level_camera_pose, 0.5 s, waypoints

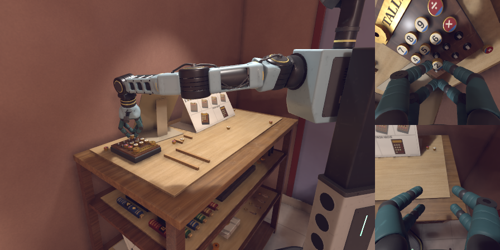R 609 268 1238, -59 61 53, 66 0 75, 49, tips 19 -32 131, 19 32 131, -19 32 131, -19 -32 131. L -236 337 883, -2 97 25, -100 0 -8, 13, tips 19 14 130, 19 -15 131, -19 -4 131, -19 7 131. Base. Camera 418, 0 33 95, 100 0 0
R652567560441561553566500575049t500500500i500500500m500500500r500500500 L441584471498597525400500492013t500500500i500500500m500500500r500500500 B500500500

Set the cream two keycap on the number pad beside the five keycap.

R652567560441561553566500575048r500499500 L442586471498597525400500492000t500488495i500521491m500519489r500482490
